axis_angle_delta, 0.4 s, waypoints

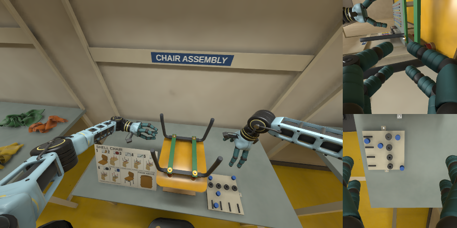R 435 -263 1105, 0 10 -99, 100 -4 0, 112, tips 19 -66 131, 19 66 131, -19 66 131, -19 -66 131. L 513 136 1095, -11 -98 -18, 11 17 -98, 16, tips 19 16 131, 19 -16 131, -19 -16 131, -19 16 131. Base. Camera 136 7 1624, 72 6 -70, 8 -100 0

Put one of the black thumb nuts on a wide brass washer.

right position: 0.0 0.0 -3.9; thumb: 0.0 0.1 0.0; middle: 0.0 0.0 0.0; ring: 0.0 0.0 0.0
left position: 0.0 -0.1 -3.8; gripper: 1.6; thumb: 0.0 0.0 0.0; index: 0.0 0.0 0.1; middle: 0.0 0.0 0.0; ring: 0.0 0.0 0.0
base: 0.0 0.0 0.0
